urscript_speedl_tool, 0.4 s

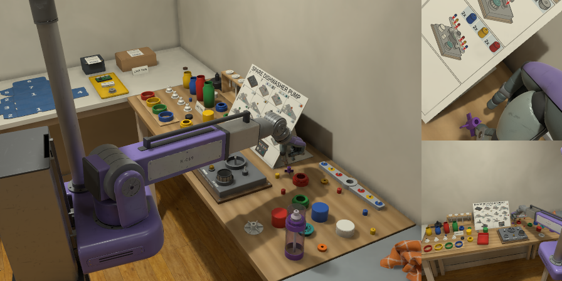R 252 960 1495, 0 100 0, 74 0 67, 9, tips 15 27 122, 15 68 123, 6 36 87, -9 31 78, -18 32 70. Base. Camera 1856, -2 50 87, 100 5 0

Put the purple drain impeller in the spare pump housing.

speedl(in_tool([-0.001, -0.004, 0.070, 0.00, 0.00, 0.00]), a=5)
rq_move(248)
set_thumb([0.000, 0.010, 0.000])
set_index([0.001, -0.016, -0.003])
set_middle([0.000, 0.000, 0.000])
set_ring([0.000, 0.000, 0.000])
set_little([0.000, 0.000, 0.000])
set_base([0.000, 0.000, 0.000])
